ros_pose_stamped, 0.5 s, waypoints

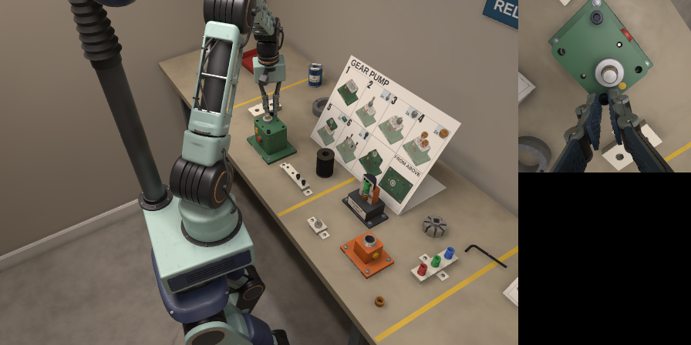R 351 393 980, 0 0 -100, -95 31 0, 11. Base. Camera -48 -648 1805, 22 67 -71, 93 -37 -6
pose: {position: {x: 0.3505, y: 0.3931, z: 0.9797}, orientation: {x: 0.587, y: -0.809, z: -0.001, w: 0.000}}
gripper: {position: 0.0114}
base: {forward: 0.0000, left: 0.0000, turn_left: 0.000}

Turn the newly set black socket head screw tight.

pose: {position: {x: 0.3532, y: 0.3917, z: 0.9797}, orientation: {x: 0.146, y: -0.989, z: -0.002, w: 0.002}}
gripper: {position: 0.0000}
base: {forward: -0.0002, left: 0.0001, turn_left: 0.000}
